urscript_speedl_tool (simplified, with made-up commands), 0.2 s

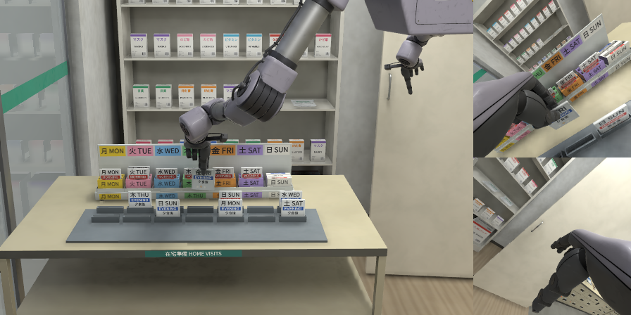R 675 393 2250, 30 89 35, 16 -41 90, 96, tips 15 -12 123, 26 105 124, 5 106 125, -16 106 122, -40 102 103. L -99 564 1688, 0 99 14, -1 14 -99, 0, tips 15 -38 124, 21 -53 126, 5 -54 125, -11 -40 62, -27 -38 56. Base. Camera 700, 0 30 95, 100 0 0

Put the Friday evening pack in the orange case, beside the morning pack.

right: speedl(in_tool([0.000, 0.000, 0.000, 0.00, 0.00, 0.00]), a=5)
right: rq_move(0)
right: set_thumb([0.000, 0.000, 0.000])
right: set_index([0.000, 0.000, 0.000])
right: set_middle([0.000, 0.000, 0.000])
right: set_ring([0.000, 0.000, 0.000])
right: set_little([0.000, 0.000, 0.000])
left: speedl(in_tool([0.058, -0.219, -0.087, -0.01, -0.01, -0.04]), a=5)
left: rq_move(255)
left: set_thumb([0.000, 0.000, 0.000])
left: set_index([0.000, 0.000, 0.000])
left: set_middle([0.000, 0.000, 0.000])
left: set_ring([0.000, 0.000, -0.008])
left: set_little([0.000, 0.000, -0.005])
set_base([0.000, 0.000, 0.00])
